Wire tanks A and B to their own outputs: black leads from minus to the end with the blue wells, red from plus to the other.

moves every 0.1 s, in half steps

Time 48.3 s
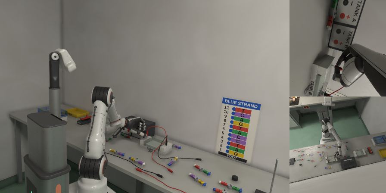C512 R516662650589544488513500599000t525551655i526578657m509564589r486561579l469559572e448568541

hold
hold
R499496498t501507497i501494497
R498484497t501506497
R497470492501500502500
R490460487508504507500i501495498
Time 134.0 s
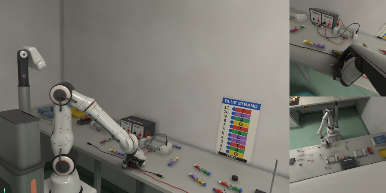C512 R485682567472594522561500579000t524554655i526580657m509564589r486561580l469559573e404562517

Rt501506497i501493497
hold
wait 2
Rt501505498i501495498
Rt500501499i500499499
Rt500499500i500501500
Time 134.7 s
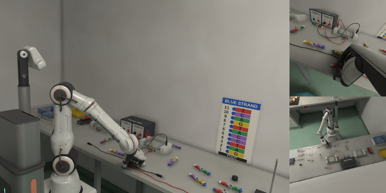C512 R485682567472593522561500579000t524553655i526580657m509564589r486561579l468560572e405562517

Rt500498500i500502500
Rt500498500i500502500
Rt500497500i500503500
Rt500494500i499506500m500499503r500499502l500499502
Ri499505499m500499508r500496505l500499504
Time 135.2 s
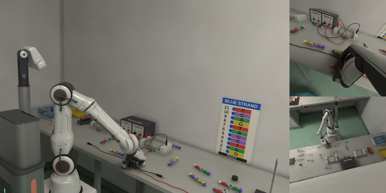C512 R485682567472593522561500579005t524548655i525586658m509563591r486561580l468559573e405562517

Rm500499508r500497510l501497507
Rm500500509r500500507l502497508
Rm500500503r500499504
Rm500500503r500500503
Rm499500503r500500503l500500503
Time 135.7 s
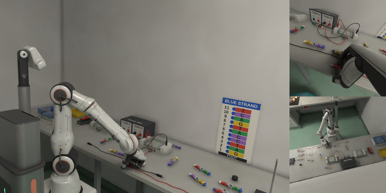C512 R485682567472593522561500579008t524545655i525588657m509562600r486558589l470556582e405562517

Rr500500503
Rm500500503r500500503
Rm500500503r500499502l501499501
hold
R500500500
R500504500
R502506499498500501500
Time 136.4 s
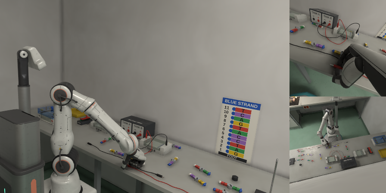C512 R485683567472593522561500579008t524545655i525588657m509562605r486557594l470555585e405562517

R502506499
R498498501500500500500
R498498501
hold
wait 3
Rt500504500i500495500
